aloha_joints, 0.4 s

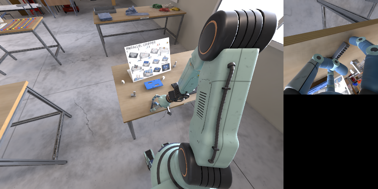R joints 24 26 137 83 33 -161, 345 -30 4, 26 42 -87, 46 74 50, 77, tips 0 28 102, 48 28 147, -49 28 147. Torso joints 278. Base. Camera 41 187 658, 55 -19 -81, -32 -95 0
[0.418, 0.455, 2.394, 1.443, 0.574, -2.816, 0.54, 0.000, 0.028, 0.102, 0.048, 0.028, 0.147, -0.049, 0.028, 0.147, 0.278, 0.000, 0.000, 0.000]

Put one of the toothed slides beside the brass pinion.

[0.417, 0.455, 2.394, 1.443, 0.574, -2.816, 0.36, 0.000, 0.028, 0.102, 0.030, 0.018, 0.146, -0.029, 0.017, 0.146, 0.278, 0.000, 0.000, 0.000]
